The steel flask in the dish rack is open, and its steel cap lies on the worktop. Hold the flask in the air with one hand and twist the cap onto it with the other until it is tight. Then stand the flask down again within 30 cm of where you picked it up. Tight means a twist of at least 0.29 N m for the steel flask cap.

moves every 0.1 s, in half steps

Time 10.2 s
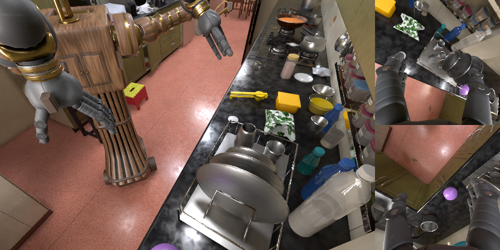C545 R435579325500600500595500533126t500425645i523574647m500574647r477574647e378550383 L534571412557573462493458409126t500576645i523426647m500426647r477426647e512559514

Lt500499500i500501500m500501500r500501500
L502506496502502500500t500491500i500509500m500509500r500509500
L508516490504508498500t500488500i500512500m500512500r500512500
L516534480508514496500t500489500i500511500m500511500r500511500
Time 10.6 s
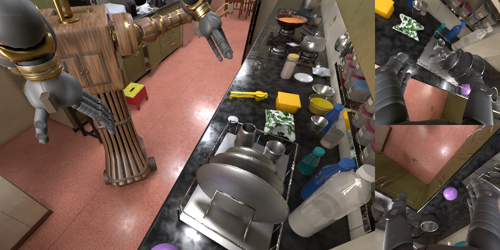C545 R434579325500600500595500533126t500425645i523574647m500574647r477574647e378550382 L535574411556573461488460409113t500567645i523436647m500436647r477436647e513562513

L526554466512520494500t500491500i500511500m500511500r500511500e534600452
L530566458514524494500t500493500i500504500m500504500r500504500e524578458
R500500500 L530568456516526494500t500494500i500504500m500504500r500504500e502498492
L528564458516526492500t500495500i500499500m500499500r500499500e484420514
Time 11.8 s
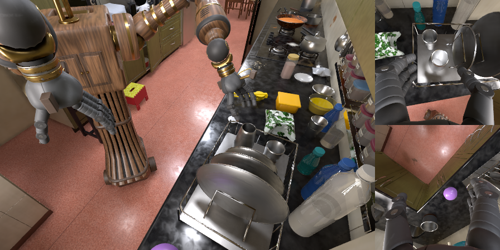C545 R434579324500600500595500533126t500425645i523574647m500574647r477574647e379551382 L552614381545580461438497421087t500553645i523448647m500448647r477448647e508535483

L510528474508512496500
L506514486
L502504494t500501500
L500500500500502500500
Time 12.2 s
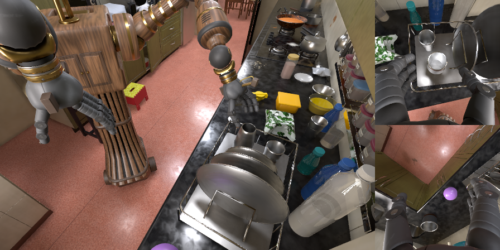C545 R435579324500600500595500533126t500425645i523574647m500574647r477574647e379551382 L553617378545581462436500423091t500555645i523446647m500446647r477446647e506533475

hold
L498498500500500500500
hold
L500502500t500495500i500505500m500505500r500505500
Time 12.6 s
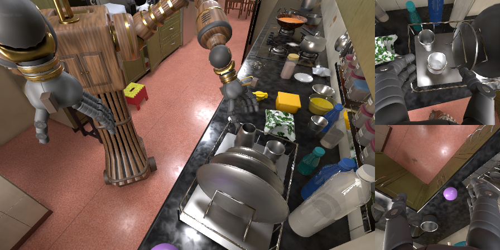C545 R435579325500600500595500533126t500425645i523574647m500574647r477574647e378551382 L553617378545581462435500424091t500555645i523446646m500446646r477446646e506533475

L502512498t500494500
L506526496t500499500i500501500m500501500r500501500
L512550490t500491500i500504500m500504500r500504500
L516568484t500499500i500502500m500502500r500502500
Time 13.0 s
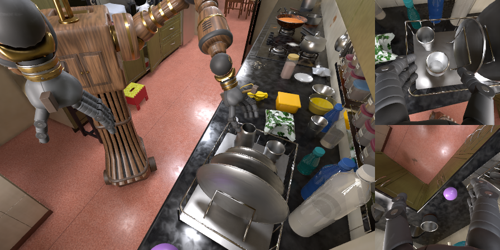C545 R434579325500600500595500533126t500425645i523574647m500574647r477574647e379551382 L554623377545581462435500424084t500552645i523450646m500450646r477450646e507535471

L516568484t500494500i500505500m500505500r500505500
L514556488t500483499i500511500m500511500r500511500
L510538492t500498500i500502500m500502500r500502500
L504520496t500504500i500497500m500497500r500497500
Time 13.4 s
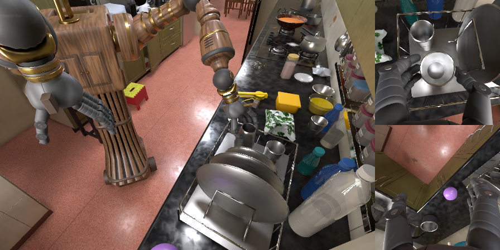C545 R435579324500600500595500533126t500425645i523574647m500574647r477574647e379551382 L558637374545581462435500424067t500542645i523457647m500457647r477457647e508539462

L500508500i500494500m500494500r500494500
hold
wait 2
Lt500495500i500504500m500504500r500504500
Lt500487500i500512500m500512500r500512500
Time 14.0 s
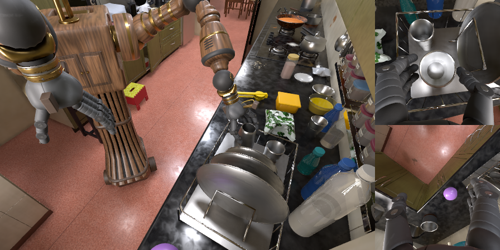C545 R435579325500600500595500533126t500425645i523574647m500574647r477574647e379551382 L558637374545581462435500424079t500549645i523453647m500453647r477453647e508539461

Li500512500m500512500r500512500
Li500512500m500512500r500512500
Lt500501500i500512500m500499500
Lt500495499i500502500m500503500r500503500
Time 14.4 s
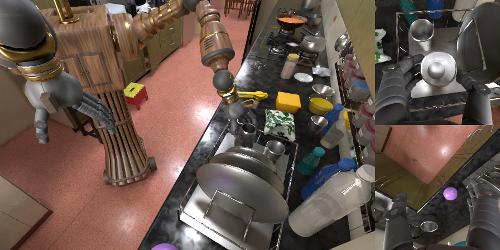C545 R435579325500600500595500533126t500425645i523574647m500574647r477574647e379551382 L558637374545581462435500424063t500542645i523466647m500461647r477463647e508539461

Lt500480496i500506499m500509499r500508499
Lt500467491i500510497m500517497r500514497
Lt500465490i500514497m500518497r500517497
Lt500465489i500516496m500521496r500521496
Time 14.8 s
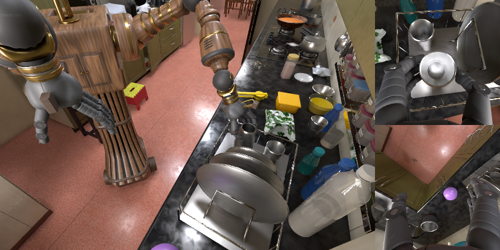C545 R434579325500600500595500533126t500425645i523574647m500574647r477574647e379551382 L558637374545581462435500424060t500538644i523468646m500461647r477462647e508539461

Lm500522496
hold
hold
R500496500e500492502 L500498500
R500488500e500484502 L500490500e500490500
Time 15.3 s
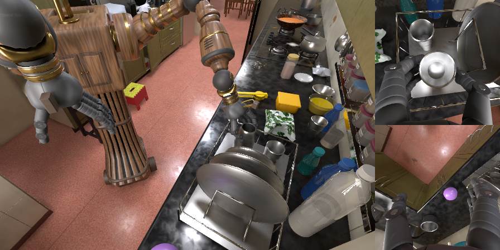C545 R435579325500600500595500533126t500425645i523574647m500574647r477574647e378550382 L558637374545581462435500424060t500538644i523468646m500461647r477462647e508539461

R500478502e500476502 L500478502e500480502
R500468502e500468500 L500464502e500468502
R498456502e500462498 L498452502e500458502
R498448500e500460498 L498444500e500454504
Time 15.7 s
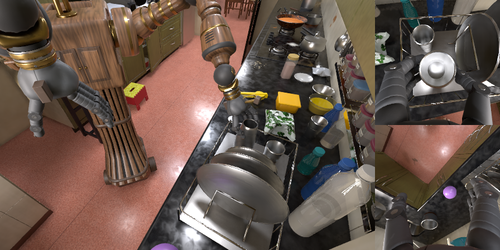C545 R435572325500600500595500533126t500425645i523574647m500574647r477574647e378544383 L558630374545581462435500424060t500538644i523468646m500461647r477462647e508532461

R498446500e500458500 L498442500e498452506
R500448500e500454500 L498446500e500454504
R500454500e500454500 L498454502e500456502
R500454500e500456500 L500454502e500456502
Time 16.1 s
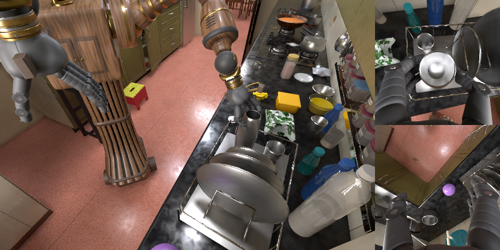C545 R435562325501600500595500533126t500425645i523574647m500574647r477574647e378534382 L558620374545581462435500424060t500538644i523468646m500461647r477462647e508522462

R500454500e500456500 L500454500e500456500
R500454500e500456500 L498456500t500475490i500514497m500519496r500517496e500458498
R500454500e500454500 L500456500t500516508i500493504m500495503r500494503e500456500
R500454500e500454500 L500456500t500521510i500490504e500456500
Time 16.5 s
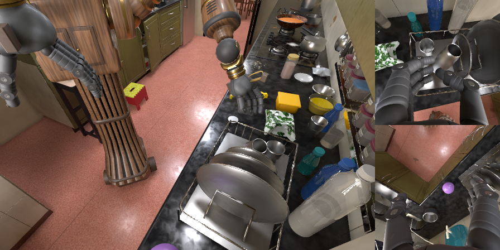C545 R434552325500600500595500533126t500425645i523574647m500574647r477574647e378524382 L558610374545581462435500424003t500505634i523486642m500484643r477485643e508512462

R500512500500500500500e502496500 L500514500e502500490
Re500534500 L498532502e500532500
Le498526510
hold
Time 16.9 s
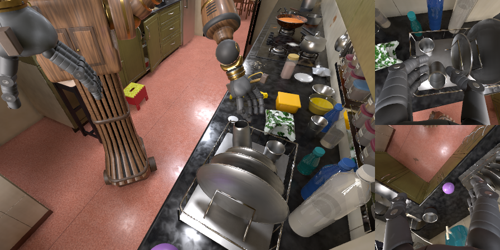C545 R434553325500600500595500533126t500425645i523574647m500574647r477574647e378526382 L558611374545581462435500424034t500526645i523475646m500474647r477474646e508514462

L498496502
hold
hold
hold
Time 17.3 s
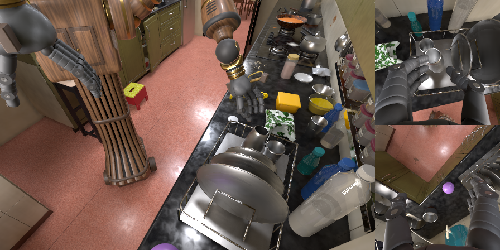C545 R434552325501600499595500533126t500425645i523574647m500574647r477574647e378525382 L557610374545581462435500424035t500527645i523474647m500474647r477474647e508513461

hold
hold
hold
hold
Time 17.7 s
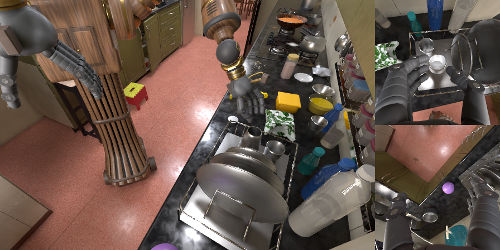C545 R435553325500600500595500533126t500425645i523574647m500574647r477574647e378525382 L558611374545581462435500424035t500527645i523474647m500474647r477474647e508513461

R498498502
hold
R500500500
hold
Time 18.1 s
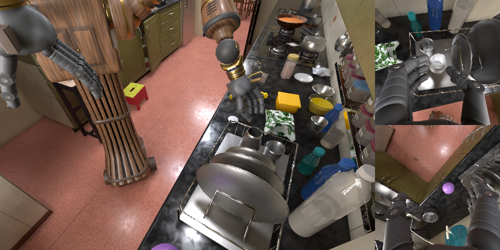C545 R434553325500600500595500533126t500425645i523574647m500574647r477574647e378525382 L558611374545581462435500424035t500527645i523474647m500474647r477474647e508513461

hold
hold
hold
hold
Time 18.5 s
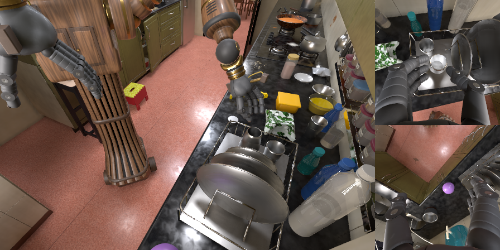C545 R434553325500600500595500533126t500425645i523574647m500574647r477574647e378525382 L558611374545581462435500424035t500527645i523474647m500474647r477474647e508513461

Lt500502500i500498500m500498500r500499500
Lt500510500i500490500m500490500r500490500
Lt500518500i500482500m500482500r500482500
Lt500524500i500476500m500476500r500476500
hold
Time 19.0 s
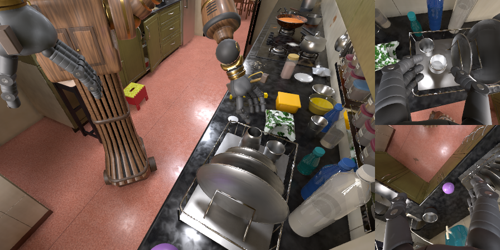C545 R435553325500600500595500533126t500425645i523574647m500574647r477574647e378525382 L558611374545581462435500424057t500537645i523463647m500463647r477463647e508513461

hold
hold
Lr500498500
Lt500502500
hold
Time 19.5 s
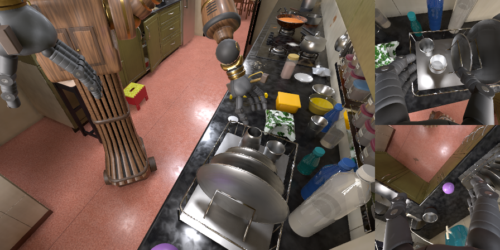C545 R435553325500600500595500533126t500425645i523574647m500574647r477574647e378525382 L558611374545581462435500424087t500553645i523448647m500448647r477448647e508513461

hold
L500506498
L500518494
L504538490
L508554484
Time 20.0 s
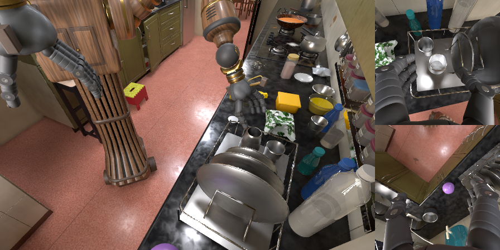C545 R434553325500600500595500533126t500425645i523574647m500574647r477574647e378525382 L558615373545581462435500424087t500553645i523448647m500448647r477448647e507515457

L512570484
L514578486
L512572488
L508556492
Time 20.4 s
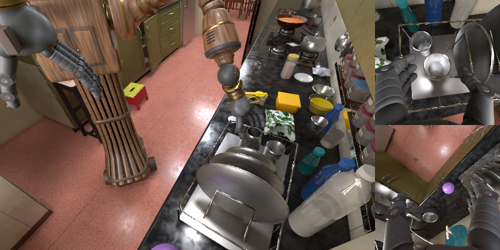C545 R435553325500600500595500533126t500425645i523574647m500574647r477574647e378525382 L561631369545581462435500424087t500553645i523448647m500448647r477448647e507523445

L506538496
L504524498
L502512498
hold
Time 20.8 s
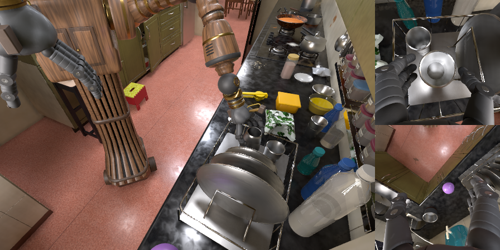C545 R434553325500600500595500533126t500425645i523574647m500574647r477574647e378525382 L562638368545581462435500424087t500553645i523448647m500448647r477448647e506527441

hold
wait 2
L500498502
L500496502
hold
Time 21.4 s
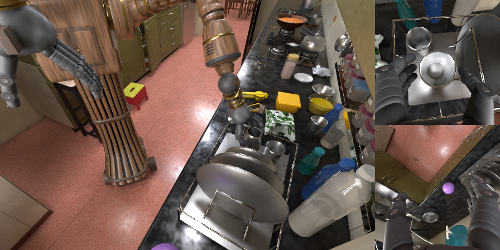C545 R434553325500600500595500533126t500425645i523574647m500574647r477574647e378525382 L562637368545581462435500424087t500553645i523448647m500448647r477448647e506527441

hold
Lt500498500i500502500m500501500r500501500
Lt500489500i500510500m500510500r500510500
Lt500488500i500512500m500512500r500512500
Li500512500m500512500r500512500
Lt500494500i500512500m500512500r500512500
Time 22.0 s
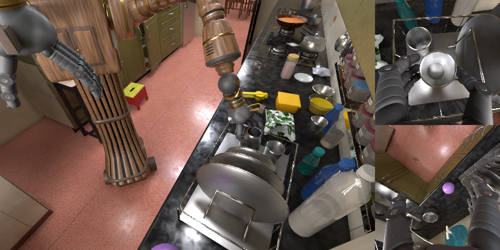C545 R434553325500600500595500533126t500425645i523574647m500574647r477574647e378525382 L562637368545581462435500424068t500544645i523459647m500458647r477458647e506527441

Lt500496500i500512500m500507500r500512500
Lt500501500i500512500m500499500r500512500
Lt500496499i500502499m500503499r500502499
Lt500482497i500505498m500510498r500507498
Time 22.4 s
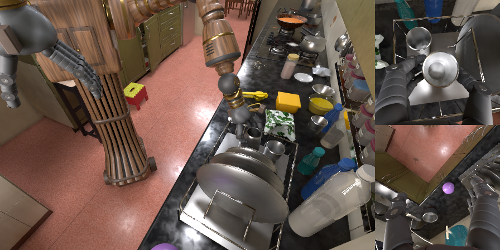C545 R434553325500600500595500533126t500425645i523574647m500574647r477574647e378525382 L562637368545581462435500424065t500545645i523470647m500462647r477466647e506527441

Lt500468493i500510497m500517497r500513497
Lt500468492i500512497m500517497r500515497
Lt500466491i500516497m500522496r500521496
Lm500523496r500522496
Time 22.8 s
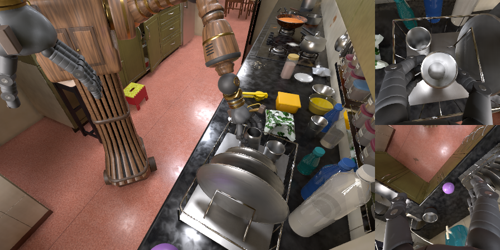C545 R434553325500600500595500533126t500425645i523574647m500574647r477574647e378525382 L562637368545581462435500424060t500541645i523471646m500463646r477465647e506527441

L500500502
hold
hold
R500494500 L500494502
R500480502e500482500 L500482502e500482502
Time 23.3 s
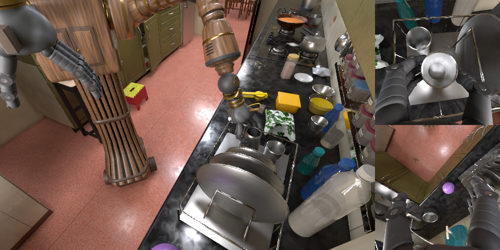C545 R434552325501600500595500533126t500425645i523574647m500574647r477574647e378525382 L562637369545581462435500424060t500541645i523471646m500463647r477465647e506527441

R500464502e500466500 L500464500e500466500
R500450502e500454500 L498448500e500454502
R498444502e498452502 L498438502e500448506
R498446500e498452502 L498442500e500450504
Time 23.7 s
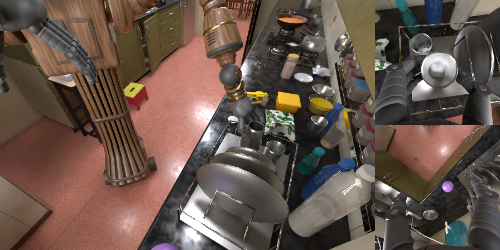C545 R435544325501600499595500533126t500425645i523574647m500574647r477574647e378516383 L562629369545581462435500424060t500541645i523471646m500463647r477465647e507518442

R498452500e498454500 L498450500e500454502
R500456498e500456500 L500456500e500456500
R502456498e500456500 L500454500e500456502
R500460500e500458500 L500458500e500458498
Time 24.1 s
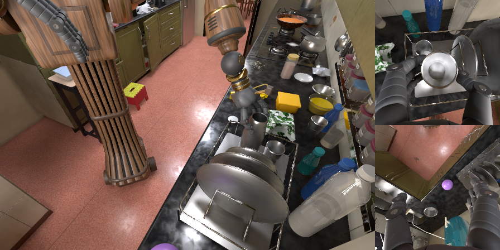C545 R435533325501600499595499533126t500425645i523574647m500574647r477574647e378506382 L562617369545581462435500424060t500541645i523471646m500463647r477465647e506507442

R500472502e502468498 L498470500e500468494
R498488502
hold
hold
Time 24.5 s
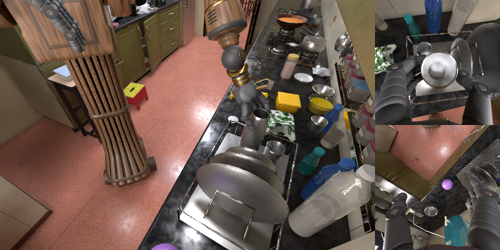C545 R434529325500600500595500533126t500425645i523574647m500574647r477574647e378502382 L562614368545581462435500424060t500541645i523471646m500463647r477465647e506504441

hold
hold
Rt500505500i500495500m500495500r500495500e498484506 L490488512498504502500
R496498502e496474510 L478480522496510504500
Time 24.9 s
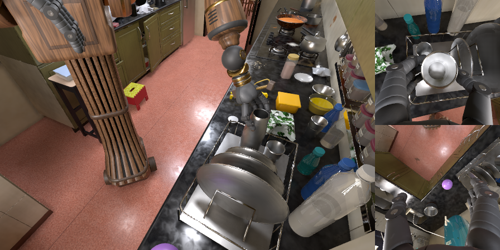C545 R435529324500600500595500533126t500425645i523573647m500573647r477573647e378501383 L561614369544581461434499425060t500541645i523471646m500463647r477465647e507503443

L462470530492518508500
Ri500501500m500501500r500501500 L448466540490524510500
Rt500508502i500496501m500496501r500496501 L440466542486528510500
R498500502t500502500i500498500m500498500r500498500 L432472534484528508500
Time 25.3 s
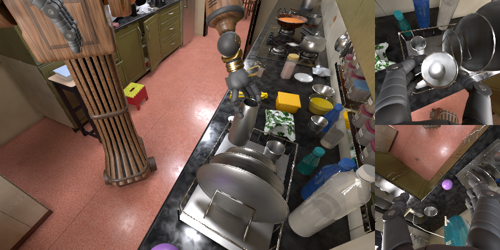C545 R434529325500600500595500533122t500430645i523570647m500570647r477570647e378498384 L553608376533581451425492435060t500541645i523471646m500463647r477465647e514501466

R500512494504504498500t500508502i500495501m500495501r500495501 L430480522484526506500
R498524488506506496500t500498499i500500499m500500499r500500499 L434488516484522504500
R498540480508510494500t500506501i500497500m500497500r500497500 L440496510486520504500
R498546480510512492500t500496498i500501499m500501499r500501499 L446500504488516504500
